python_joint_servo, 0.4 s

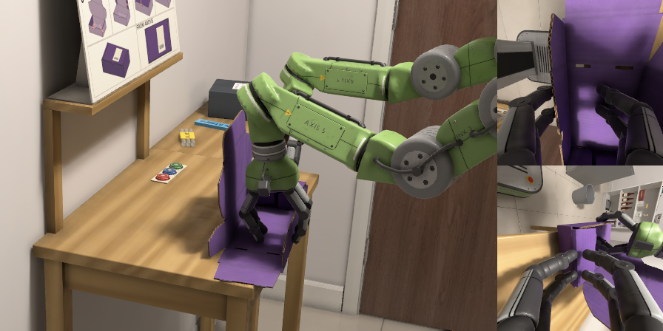R joints 16 -5 56 34 95 -128 -60, 494 -121 891, -4 79 -61, -4 61 79, 6, tips 18 -11 146, 18 11 146, -18 9 146, -18 -12 146. L joints -18 4 29 70 64 -144 -101, 453 47 843, -17 -6 -98, 98 4 -17, 48, tips 18 32 146, 18 -33 146, -18 -33 146, -18 33 147. Torso joints 762. Base. Camera 188 1383 1498, 22 -90 -36, -96 -26 6
right.servo_j([0.277, -0.079, 0.980, 0.592, 1.665, -2.228, -1.048])
right.gripper.move(0.006)
right.move_thumb(0.018, -0.011, 0.146)
right.move_index(0.018, 0.011, 0.146)
right.move_middle(-0.018, 0.009, 0.146)
right.move_ring(-0.018, -0.012, 0.146)
left.servo_j([-0.311, 0.063, 0.507, 1.222, 1.109, -2.509, -1.761])
left.gripper.move(0.048)
left.move_thumb(0.018, 0.032, 0.146)
left.move_index(0.018, -0.033, 0.146)
left.move_middle(-0.018, -0.033, 0.146)
left.move_ring(-0.018, 0.033, 0.147)
torso.move(0.762)
base.move(0.000, 0.000, 0.000)

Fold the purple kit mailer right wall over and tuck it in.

right.servo_j([0.169, -0.177, 1.100, 0.712, 1.467, -2.213, -0.921])
right.gripper.move(0.038)
right.move_thumb(0.018, -0.028, 0.146)
right.move_index(0.018, 0.027, 0.147)
right.move_middle(-0.018, 0.026, 0.147)
right.move_ring(-0.018, -0.028, 0.147)
left.servo_j([-0.298, 0.084, 0.478, 1.193, 1.116, -2.487, -1.790])
left.gripper.move(0.056)
left.move_thumb(0.017, 0.045, 0.148)
left.move_index(0.018, -0.027, 0.145)
left.move_middle(-0.018, -0.030, 0.146)
left.move_ring(-0.018, 0.034, 0.147)
torso.move(0.761)
